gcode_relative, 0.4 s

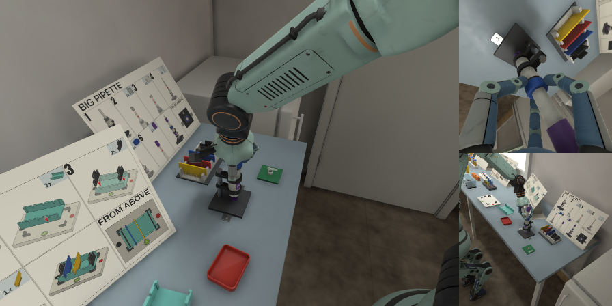R 374 -263 152, 9 -45 -89, 17 -87 46, 33, tips 0 -23 145, 22 11 145, -23 12 146. Camera 246 235 574, 22 -77 -61, -96 -28 1

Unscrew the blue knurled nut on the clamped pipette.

G91 G1 X-2.6 Y0.0 Z-0.7 A0.4 B0.0 C27.0 S18.9
M100 (middle) 0.4 1.4 -0.2
